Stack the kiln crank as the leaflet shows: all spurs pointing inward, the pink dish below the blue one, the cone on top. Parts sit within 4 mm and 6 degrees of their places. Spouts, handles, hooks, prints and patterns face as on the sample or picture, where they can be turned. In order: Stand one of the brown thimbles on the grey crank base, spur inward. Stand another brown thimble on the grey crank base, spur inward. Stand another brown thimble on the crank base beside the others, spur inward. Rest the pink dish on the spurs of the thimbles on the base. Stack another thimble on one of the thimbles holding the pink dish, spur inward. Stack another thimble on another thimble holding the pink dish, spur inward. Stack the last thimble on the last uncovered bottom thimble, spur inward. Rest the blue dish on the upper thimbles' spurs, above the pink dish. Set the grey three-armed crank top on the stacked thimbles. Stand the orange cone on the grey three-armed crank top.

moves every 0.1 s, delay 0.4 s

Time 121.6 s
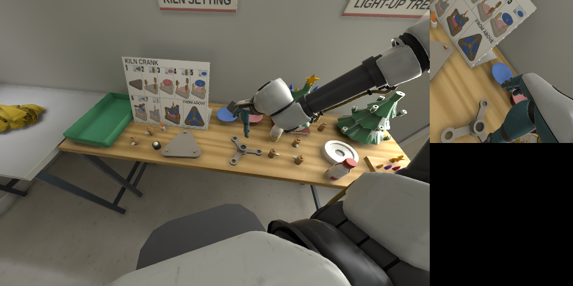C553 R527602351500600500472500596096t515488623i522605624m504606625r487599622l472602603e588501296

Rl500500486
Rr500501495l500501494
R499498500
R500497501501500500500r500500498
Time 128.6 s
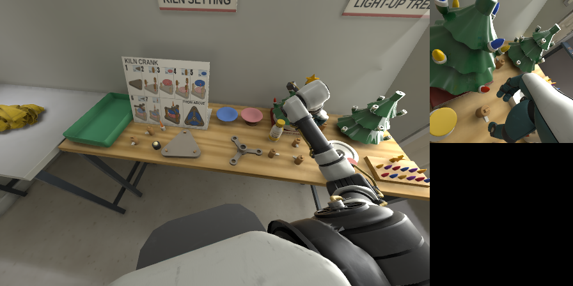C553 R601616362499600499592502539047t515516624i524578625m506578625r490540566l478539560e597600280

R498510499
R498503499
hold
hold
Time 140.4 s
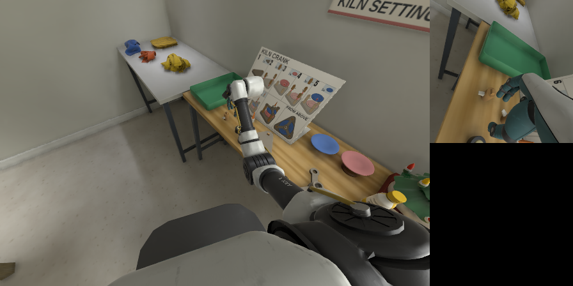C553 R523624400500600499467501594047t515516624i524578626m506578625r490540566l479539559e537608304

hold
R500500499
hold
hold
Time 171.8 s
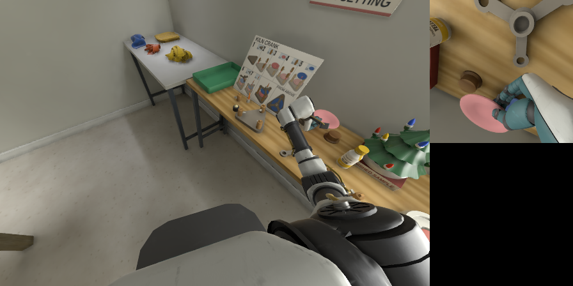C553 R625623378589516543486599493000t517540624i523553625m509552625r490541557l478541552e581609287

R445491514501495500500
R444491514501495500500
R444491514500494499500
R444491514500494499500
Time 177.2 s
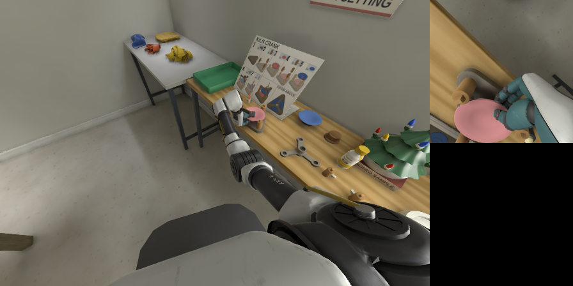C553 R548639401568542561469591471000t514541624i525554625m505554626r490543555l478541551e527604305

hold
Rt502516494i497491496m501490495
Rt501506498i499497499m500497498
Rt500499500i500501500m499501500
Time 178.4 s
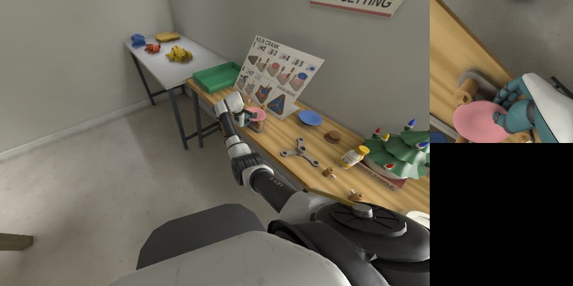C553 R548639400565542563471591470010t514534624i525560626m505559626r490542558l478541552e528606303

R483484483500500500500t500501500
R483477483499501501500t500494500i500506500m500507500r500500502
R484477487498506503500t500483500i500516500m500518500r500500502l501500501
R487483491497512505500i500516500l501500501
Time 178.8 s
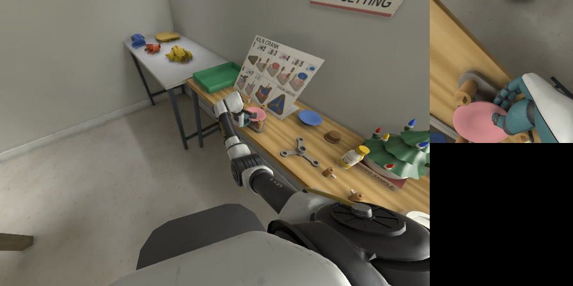C553 R547639398565542563470591470013t515533624i524560625m506560625r490541562l478540556e527607302

R489489494496517507500t500489500i500511500r500499501
R490493495496518508500
R491495496496518509500
R491495495496518508500
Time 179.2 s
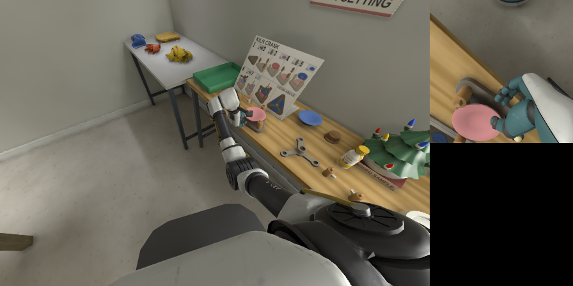C553 R541631393567545559466589470034t515523624i524571626m506572625r490541565l478540558e523608300

R491494495495518508500
R491495495496517508500
R492495496497517509500
R492496495498517509500
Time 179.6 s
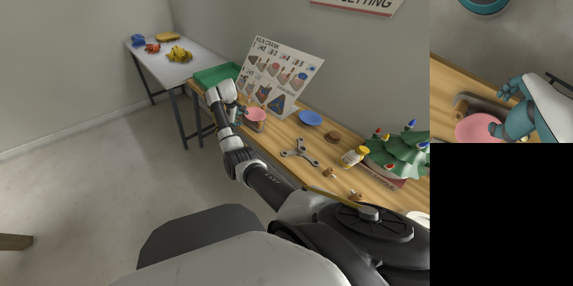C553 R537630390573556538450583476048t515516624i524578626m507578625r490540566l479540559e521601306

R492495495499518510500
R492495495500518510500
R493495495501518509500
R492495495501517509500
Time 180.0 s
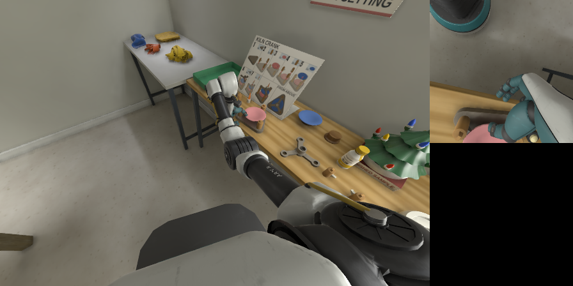C553 R534629388573566517435575485048t515515624i524578626m507578625r490540566l479540559e521595311

R492496494501517510500
R493495494501518510500
R496496494501518509500
R498496493502517509500
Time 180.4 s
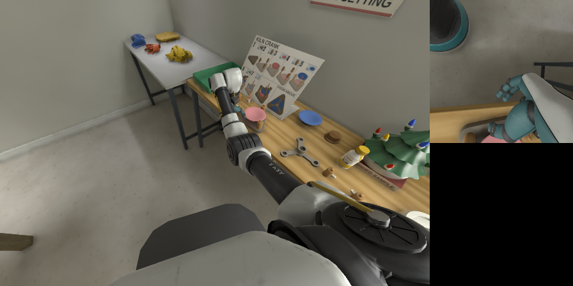C553 R531628385566575499425566503048t515515624i524578626m507578625r490540566l479540559e523592313

R501496492503517508500
R504496492504518508500
R506496491505518508500
R507496491505517508500
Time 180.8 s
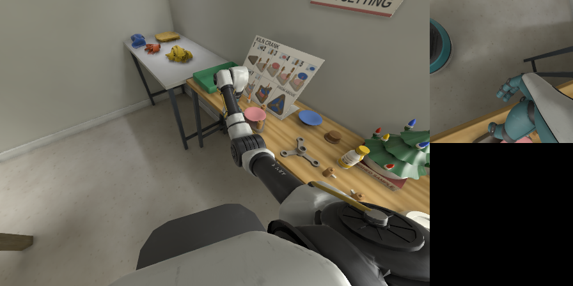C553 R528627383553584485420555523048t515515624i524578626m507578625r490540566l479540559e527594313

R507496491505517508500
R507496491505518508500
R507496490506518508500
R506496490506517507500
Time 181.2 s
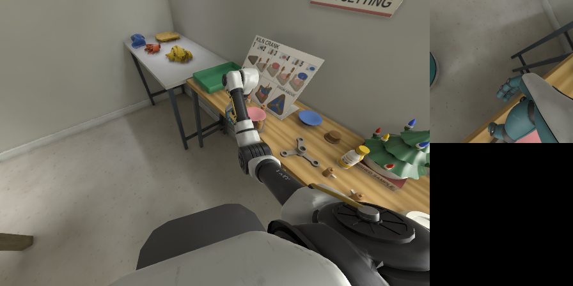C553 R529626380538590479423543546048t515515624i524578626m507578625r490540566l479540559e533600309

R506496490506517506500
R506496490507518505500
R506497490508518504500
R506497489509517504500
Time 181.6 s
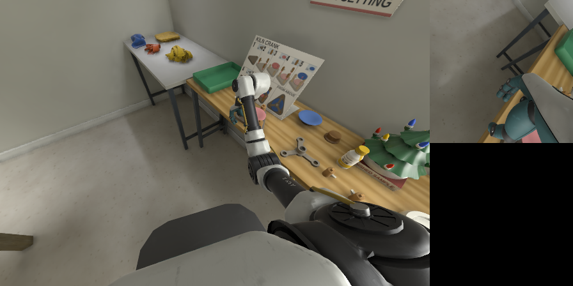C553 R532626377522595479433530567048t515515624i524578626m507578625r490540566l479540559e542608304

R506497489509517504500
R506496489508517504500
R506496490508517504500
R505497491507516503500
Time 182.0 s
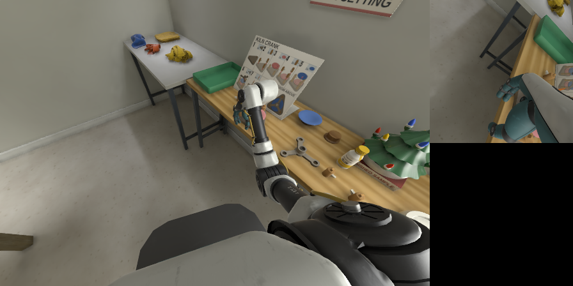C553 R534625373511598485450518585048t515515624i524578626m507578625r490540566l479540559e549614296

R503498493506512502500
R502498495504508502500
R501498497502504501500
hold
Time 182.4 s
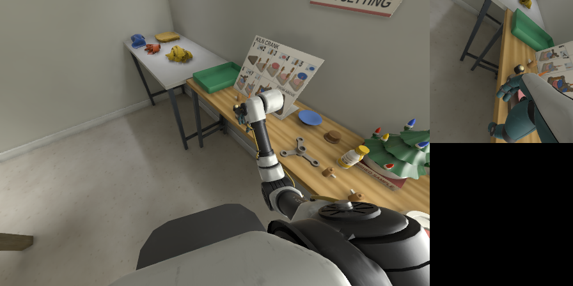C553 R536624370502600496471505596048t515515624i524578626m507578625r490540566l479540559e553620287

hold
hold
hold
hold
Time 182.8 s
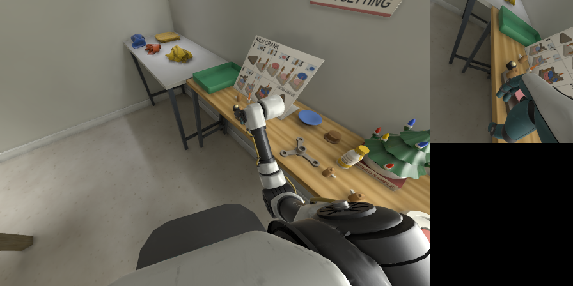C553 R537624369500600500482500598048t515515624i524578626m507578625r490540566l479540559e554622282

R498499499
hold
R498498499
hold
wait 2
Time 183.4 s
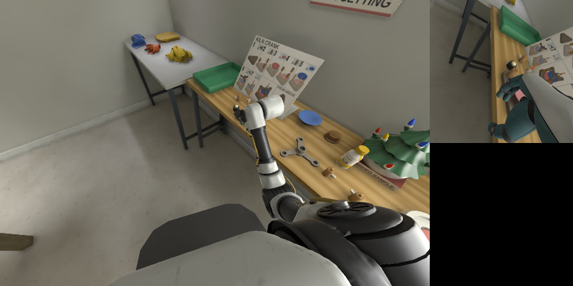C553 R537624369500600500481500598048t515515624i524578626m507578625r490540566l479540559e554622282

B499499497
B498495487
B495490472
B492485456
B490480444
B488477435
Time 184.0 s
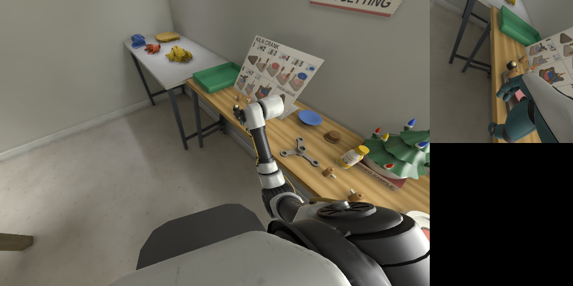C553 R537624369500600500481500598048t515515624i524578626m507578625r490540566l479540559e554622282

B486475428
B485474423
B486473424
B486475428
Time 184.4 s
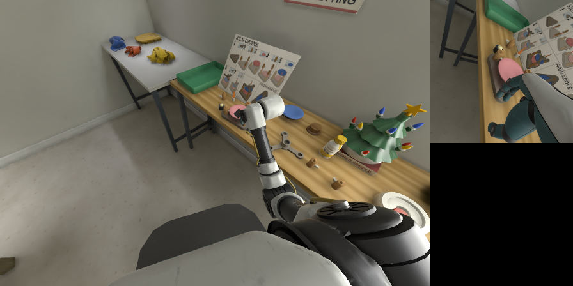C553 R538624368500600500481500598048t515515624i524578626m507578625r490540566l479540559e555622282

B487477434
B489481444
B492485456
B495490470
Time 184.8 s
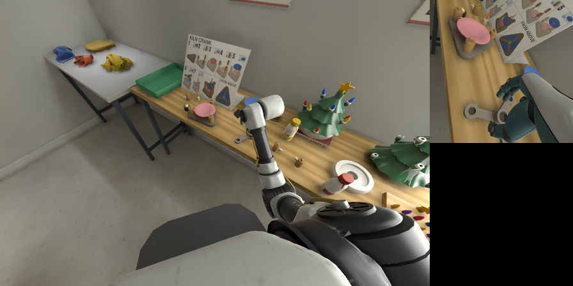C553 R537624369500600500481500598048t515515624i524578626m507578625r490540566l479540559e553622282

B498495486
hold
hold
hold
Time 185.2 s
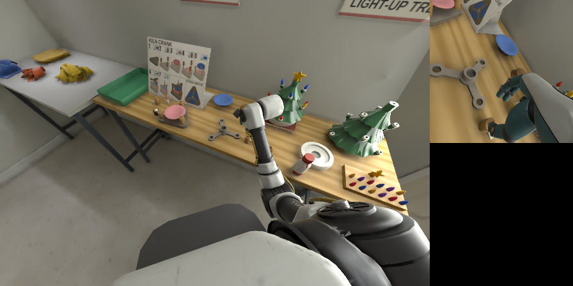C553 R536624369499600500481500598048t515515624i524578626m507578625r490540566l479540559e552622283

hold
hold
hold
hold
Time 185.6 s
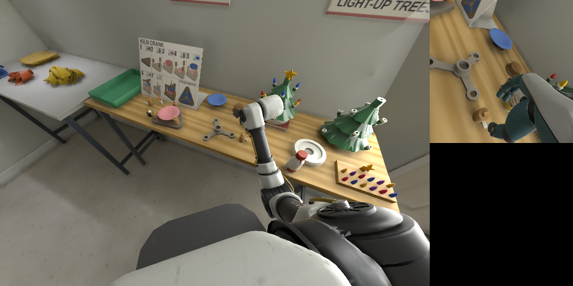C553 R537624369500600500481500598048t515515624i524578626m507578625r490540566l479540559e553622282

hold
R498507499
R498515499
R499519499
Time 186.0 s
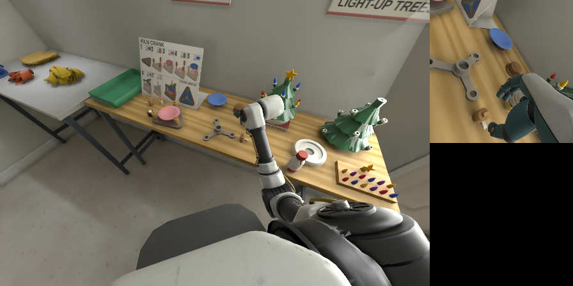C553 R537624369500600500481500598048t515515624i524578626m507578625r490540566l479540559e553622282

R499516499
R499509498
hold
R499499499
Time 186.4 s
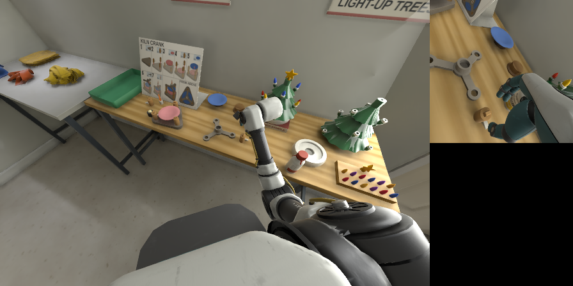C553 R537627369500600500481500598048t515515624i524578626m507578625r490540566l479540559e553623281

hold
hold
R499504500t500504500i500498500m500499500
R499510500t501510499i500496500m500497500r500500499l500500499
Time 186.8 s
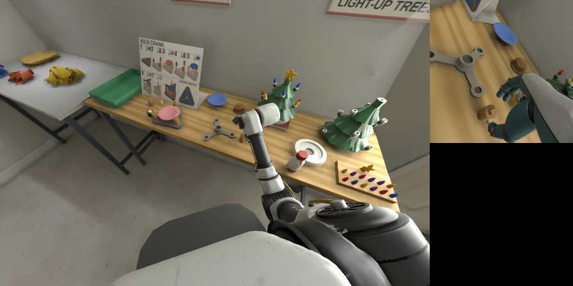C553 R537632369500600500481500598048t515515624i524578626m507578625r490540566l479540559e553624278

R499515499t500503500i500499500m500499500r500500501l500500501
R499516499t500507499i500496499m500496499r500500499l500500499
R499515499t499502501i500495500m500496501r500500501l500500501
R499512499t500504500i500489500m500489500
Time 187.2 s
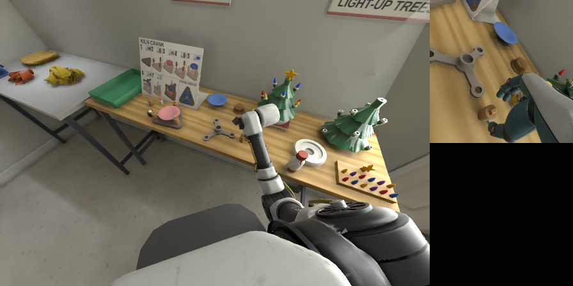C553 R537633369500600500481500598045t515518624i524577626m507578625r490540566l479540559e553624278

R499506499i500496500
R499501499t500504500i500495500m500495500
Rt499500500m500497500
Rt500506499i499496499m500498499r500500499l501500499
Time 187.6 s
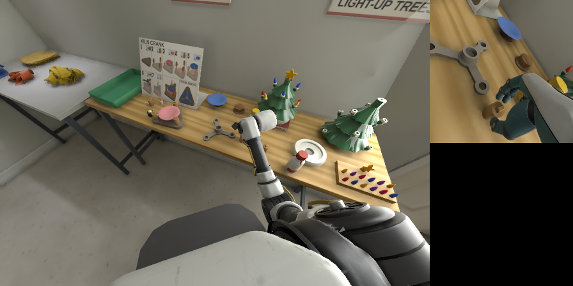C553 R537640369500600500481500598033t515524624i524571625m507573625r490540566l478539559e553626275

Rt501513496i499494498m499494497r500500497l501500497
R499497499t502518495i499493498m499493497
R499490499i499492498r500500497l501500497
R499480499t502517495i499490497m500491497r500500497l501500498
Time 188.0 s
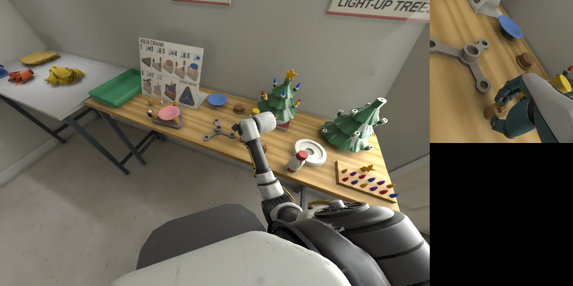C553 R537641369500600500481500598026t515525624i524566626m507566625r490540566l478539560e553626274

R500468498500496500500t502517495r500500497l500500498
R501460497500492500500r500500497l500500498
R503453496500489500500t502519495m500491497r500500497l500500498
R503452495500488500500l500501498
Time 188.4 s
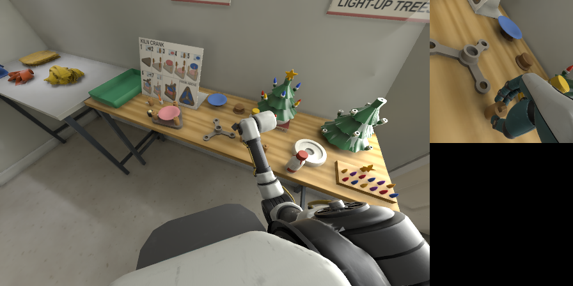C553 R537639369500600500481500598023t515528624i524565625m506566625r490540563l479540556e553626274

R503459495500489500500r500501498l500501498
R501472496500492500500t501517495i498491498r500501498
R500486498t501516495i498492498m500492497l500501499
R499494499t501514496r500501499l500501499
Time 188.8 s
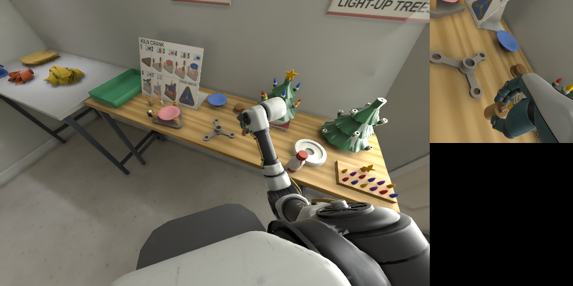C553 R538623367500600500470500596022t515528624i524564625m506565625r490540559l479540553e558622281

Rt501513496i499493498m500493497
Rt501512497m500493498r500501499
R499498499m500494498r499501499
Rt501513497r499501499 B502501502
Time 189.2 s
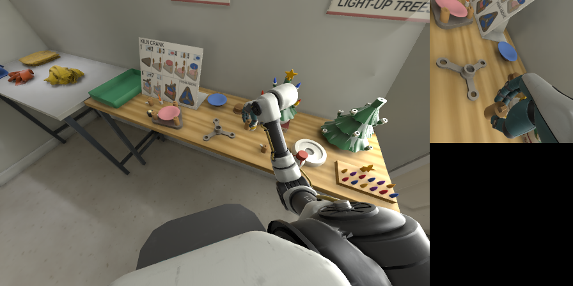C553 R538614367500600500462500592022t515528624i524565625m506565625r490541557l478541552e565617287

Rm500493498r500502499 B507503508
B514506517
B522509527
B530513536
Rt501512497i499494499m500494498 B536516544
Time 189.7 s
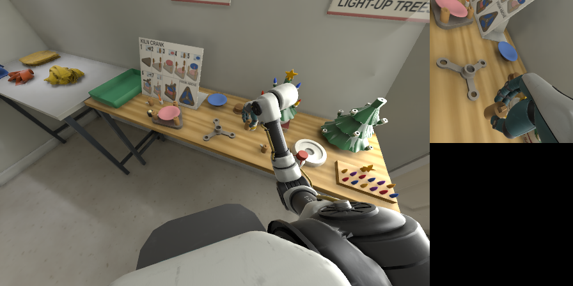C553 R538614367500600500462500592023t515527624i524565625m506565625r490542556l478542551e565617287

B541518550
Rt501511497 B544520555
Ri499495498 B548522558
Rt501510498m500495498 B548522559
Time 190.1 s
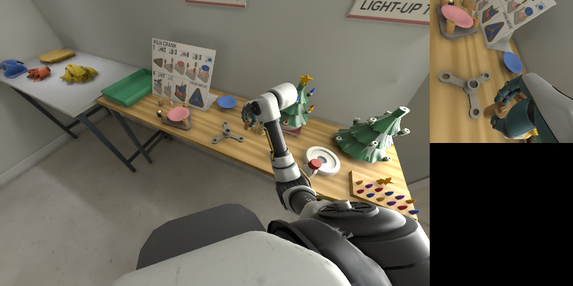C552 R538614367500600500462499592023t515527624i524564625m506565625r490543556l478542551e563617288

Rt501509498 B549522560
Rt501511498 B547522558
Rt501512497m499494498 B545521556
Rt501513497i499494499 B540519550
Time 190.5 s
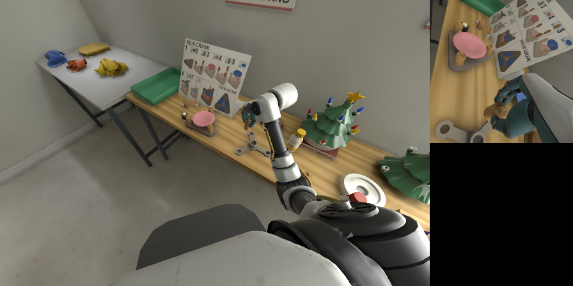C553 R538614366500600500462500592023t515527624i524564626m507565625r490543556l478542551e564617287

B536516545
Rt501512497 B531513537
B524510529
Rt501510497i499495498m500495498 B516507520
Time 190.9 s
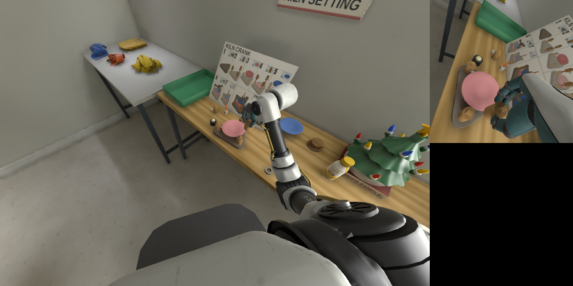C553 R538614366500600500462500592023t515527624i524564625m506565625r490543556l478542551e565617286

B508503510
Rt501509498i499496499
Rt501511497i499495499
Rt501515496i498493498m500493497
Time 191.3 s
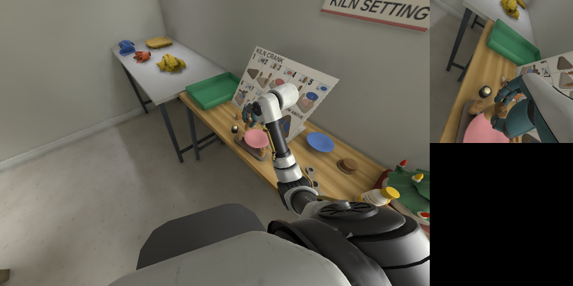C553 R539614366500600500462500592023t515527624i524564626m506565625r490543556l478542551e567617285

hold
Rt501515496i499492498m500492497
Rt501516496
hold
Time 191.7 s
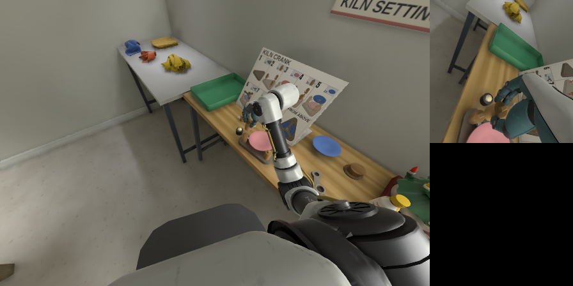C553 R539614366500600500462500592023t515527624i524565625m506565625r490543556l478542551e567617286

hold
R499499498
R497505498500500501500t501514497m500493498
R496511498t501513497i498493498
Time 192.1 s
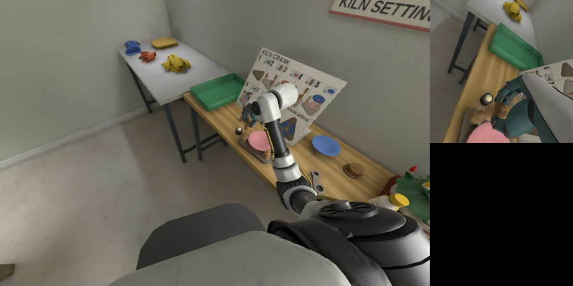C553 R538614366500600500462500592022t515527624i524564625m506565625r490543556l478542551e565617287

R496516498500500501500t501512497i499494498m500494498
R497518499t500511497
R498516499t500510498i499495499m500495498
R499511499
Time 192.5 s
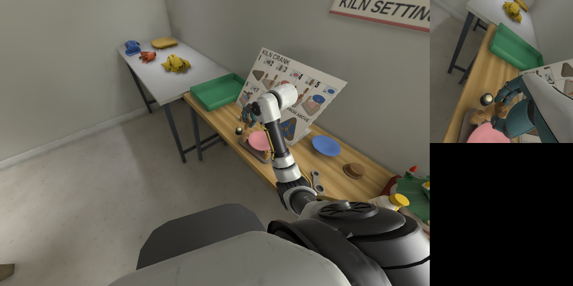C553 R538615366499600500462500592022t515527624i524564625m506565625r490543556l478542551e565617286

R500508499t501510498
R499507499t501509498
R499504499i499496499m501496499
Rt500508498
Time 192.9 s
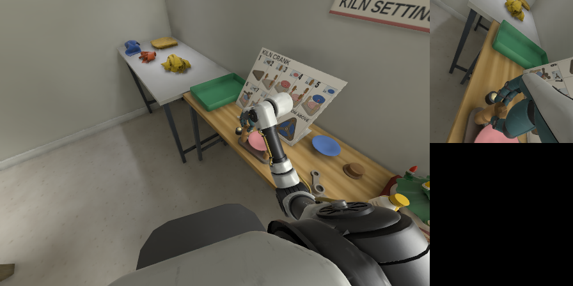C553 R537622366498600500462499592023t515527624i524564625m506565625r490543556l478542551e565620282

Rr499500501
hold
Rt501509498
Rt500505499i500498499m500498499
